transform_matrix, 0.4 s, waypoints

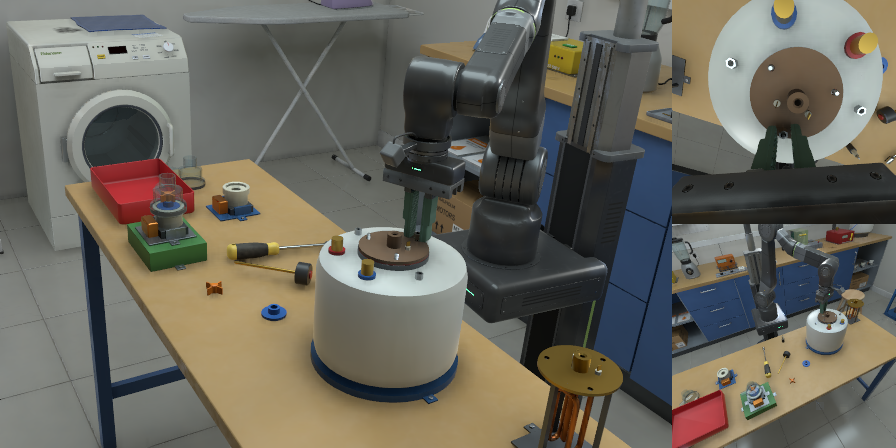R 441 262 215, 0 0 -100, 52 -86 0, 16. Camera 1012 1150 698, -40 -82 -42, -91 42 5
matrix: 0.857 0.516 -0.002 0.441 0.516 -0.857 0.002 0.262 -0.001 -0.003 -1.000 0.215; gripper: 0.016

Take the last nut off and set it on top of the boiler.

matrix: 0.974 0.228 -0.001 0.441 0.228 -0.974 0.001 0.262 -0.001 -0.001 -1.000 0.216
